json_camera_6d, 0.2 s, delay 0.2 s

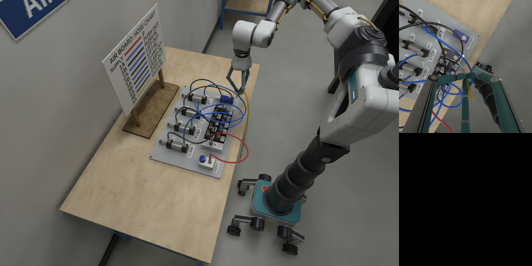R 185 -198 1068, 8 58 81, 94 23 -25, 3, tips 0 -6 199, 6 4 200, -9 5 200. Base. Camera 1841, -1 -56 -83
{"arm": {"position": [0.185, -0.198, 1.068], "rotation": [0.327, -0.784, 0.527, 0.942, 0.226, -0.248], "gripper": 0.003, "thumb": [0.000, -0.006, 0.199], "index": [0.006, 0.004, 0.200], "middle": [-0.009, 0.005, 0.200]}, "base": [0.000, 0.000, 0.000]}

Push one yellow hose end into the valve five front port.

{"arm": {"position": [0.184, -0.197, 1.069], "rotation": [0.331, -0.783, 0.527, 0.941, 0.235, -0.242], "gripper": 0.000, "thumb": [0.000, 0.001, 0.197], "index": [-0.003, -0.002, 0.196], "middle": [0.002, -0.001, 0.196]}, "base": [0.000, 0.000, 0.000]}
